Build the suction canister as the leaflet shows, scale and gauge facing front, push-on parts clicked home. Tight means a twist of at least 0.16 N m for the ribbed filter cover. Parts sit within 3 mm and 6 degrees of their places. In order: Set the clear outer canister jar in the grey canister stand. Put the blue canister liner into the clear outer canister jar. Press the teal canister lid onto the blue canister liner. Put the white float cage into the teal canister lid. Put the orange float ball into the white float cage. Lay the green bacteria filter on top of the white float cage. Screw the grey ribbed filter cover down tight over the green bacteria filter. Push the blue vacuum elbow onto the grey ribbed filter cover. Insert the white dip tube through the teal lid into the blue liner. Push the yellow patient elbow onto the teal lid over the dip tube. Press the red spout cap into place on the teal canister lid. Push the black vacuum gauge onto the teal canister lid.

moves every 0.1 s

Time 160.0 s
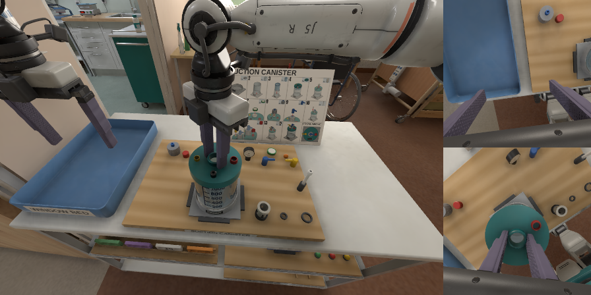C544 R495577317499600500566500425037e567508294 L417567322500600500600500492128e374507262 E503545

R501518500
R501519500
hold
R501513500
R501508500
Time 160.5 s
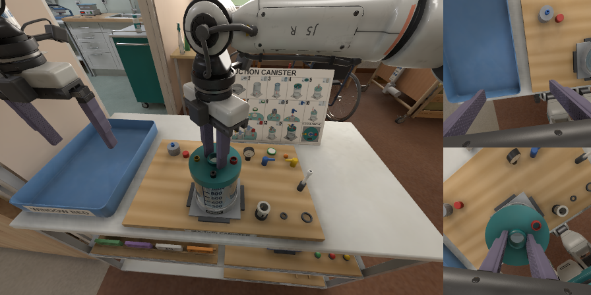C544 R495577317499600500566501425037e567509294 L417568322500600500600500492128e374507262 E503545

R501503500
R501499500
hold
hold
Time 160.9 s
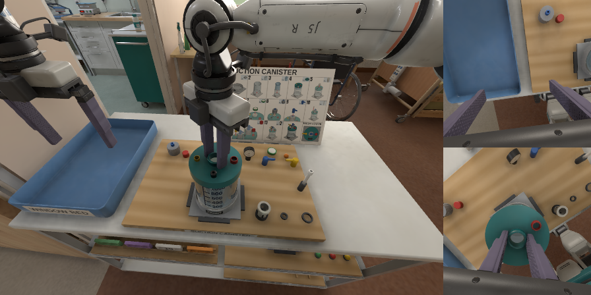C544 R495577316499600500566501425037e567508294 L418567322500600500600500492128e374507261 E503545

hold
hold
R500499500499500499513
hold
hold
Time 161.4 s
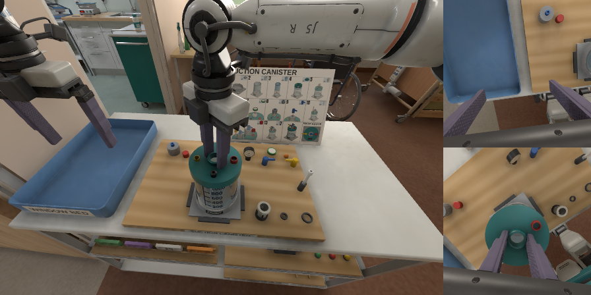C544 R495577317499600500567500425043e567508294 L418567322500600500600500492128e374507261 E503545

R500499499500500500500
R500499499
R502491499
R506483498500501500500
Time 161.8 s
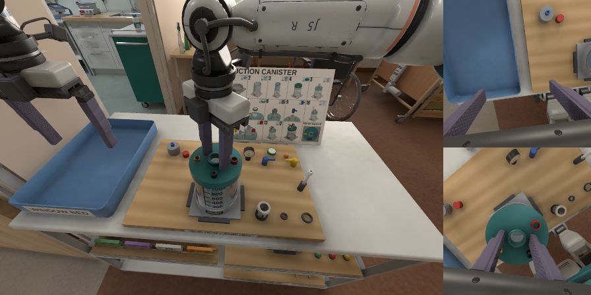C544 R495575316499600500567500425050e567508293 L418567322500600500600500492128e374507261 E503545

R521483491500505500500
R537489483500509500500e538488487
R547495478500512500500
R550502477500514500500
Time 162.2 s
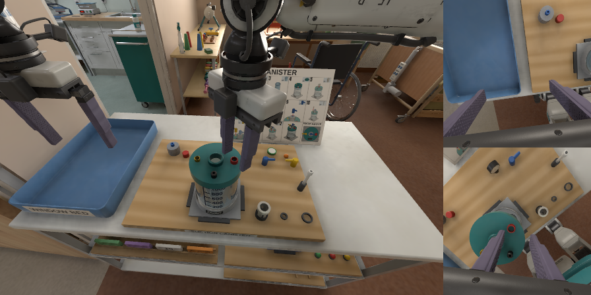C544 R509570310499600500557501418050e582503288 L417567322500600500600500492128e374507261 E503545

R547516479499515499500
R541530482499516499500
R528543488499516499500
R515551493499515499500e512518500
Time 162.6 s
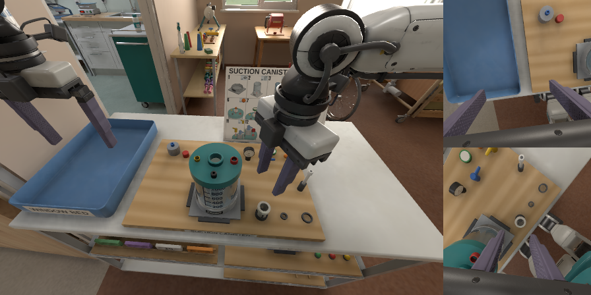C544 R526581302499600500536501407050e599508282 L417567322500600500600500492128e374507261 E503545

R506552497499513499500e503516505
R502547499500510500500
R500535500500507500500
R500523499500504500500
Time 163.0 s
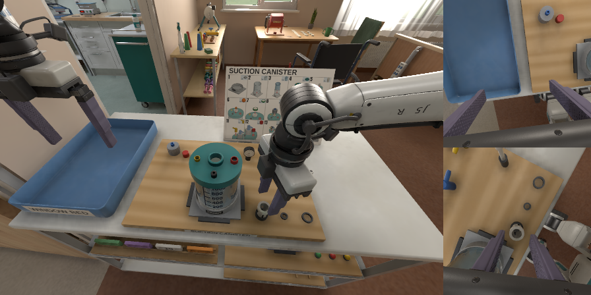C544 R528601301500600500521500402050e599516285 L417567322500600500600500492128e374507261 E503545

R500511500
hold
hold
hold
hold
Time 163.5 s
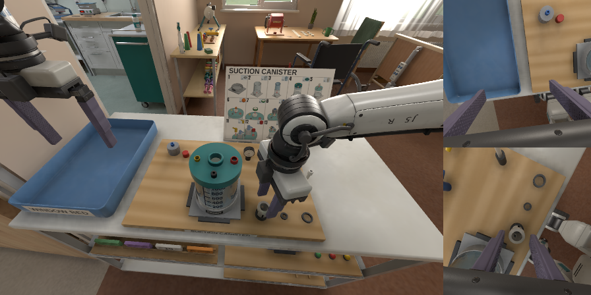C544 R528604301500600500520500402050e599517285 L418567322500600500600500492128e374507261 E503545

R499506500500501500500
R498512500
R498514501
R500512500
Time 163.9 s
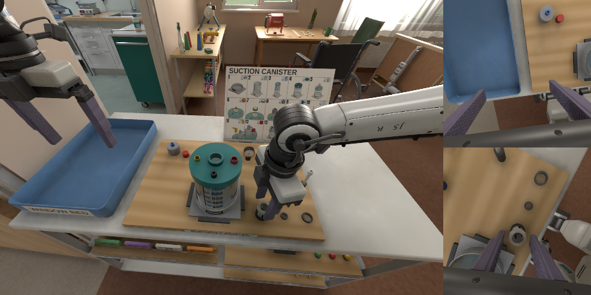C544 R527609301500600500519500402050e598519286 L418567322500600500600500492128e375507261 E503545

hold
R500502500
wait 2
R500500500500500500481
hold
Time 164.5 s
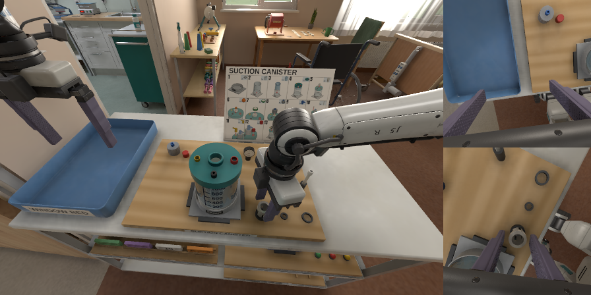C544 R527610302500600500519500402050e598520287 L418567322500600500600500492128e374507261 E503545

hold
hold
R500498500500500500496
R500491500
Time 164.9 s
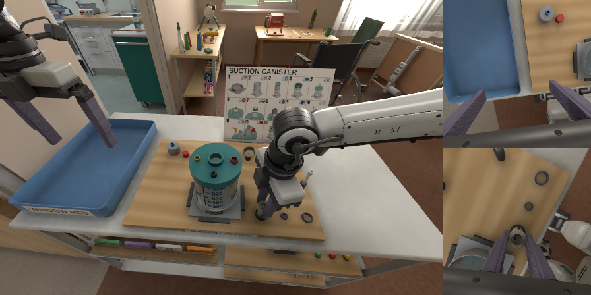C544 R527609301500600500519500402033e598520287 L418567322500600500600500492128e374507261 E503545

R500482500
R500472500
R500463499
R500453500e502476490
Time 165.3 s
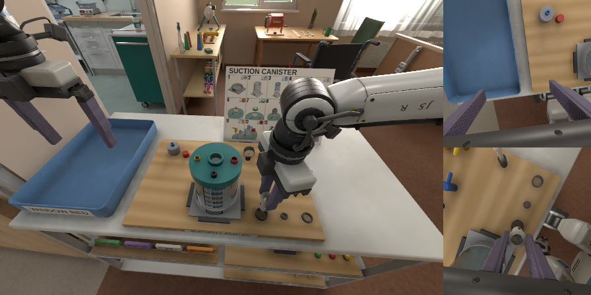C544 R527595301500600500519500402033e599515284 L417567322500600500600500492128e374507261 E503545

R500446500e500473489
R498443500e498474490
R495444502e494476492
R484449507
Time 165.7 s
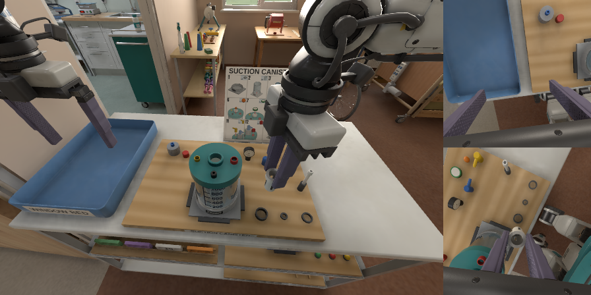C544 R525571302500600500519500402033e598503280 L417567322500600500600500492128e374507261 E503545

R472456513
R460470519
R453484522
R452495522
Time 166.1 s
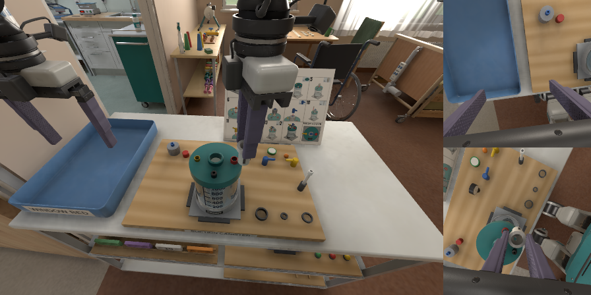C544 R508559310501600499519499402033e581497285 L418567322500600500600500492128e375507261 E503545

R455500521e454498511
R466501516
R478501511
R490502506
